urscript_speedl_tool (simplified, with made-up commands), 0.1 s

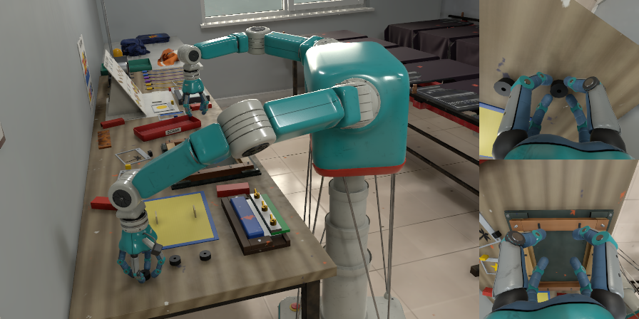R -201 531 1646, 1 100 0, 86 0 -52, 56, tips 0 -35 123, 35 0 123, 0 35 123, -35 0 123. L -263 654 842, 0 100 -1, -8 -1 -100, 30, tips 0 19 123, 23 0 123, 0 -25 123, -25 0 123. Base. Camera 672, -3 41 91, 100 6 0

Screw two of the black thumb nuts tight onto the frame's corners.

right: speedl(in_tool([0.000, 0.000, 0.000, 0.00, 0.00, 0.00]), a=5)
right: rq_move(141)
right: set_thumb([0.000, 0.000, 0.000])
right: set_index([0.000, 0.000, 0.000])
right: set_middle([0.000, 0.000, 0.000])
right: set_ring([0.000, 0.000, 0.000])
left: speedl(in_tool([0.000, 0.000, 0.000, 0.00, 0.00, 0.00]), a=5)
left: rq_move(212)
left: set_thumb([0.000, -0.018, 0.000])
left: set_index([-0.014, 0.000, 0.000])
left: set_middle([0.000, 0.011, 0.000])
left: set_ring([0.011, 0.000, 0.000])
set_base([0.000, 0.000, 0.00])
